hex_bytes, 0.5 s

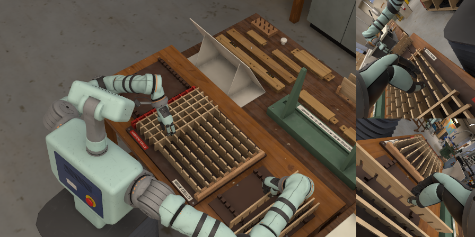R 325 1486 824, 0 100 0, -60 0 80, 1, tips 13 31 105, 17 45 106, 3 46 105. L -52 1434 1073, 0 100 -1, -61 0 79, 20, tips 13 -23 104, 17 -56 105, 4 -55 106. Base. Camera 1585, 0 78 62, 100 0 0

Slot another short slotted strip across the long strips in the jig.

80480175E800800800FFF800800800800800800800800800800800800800800800C17800800800800800800800800800800800800
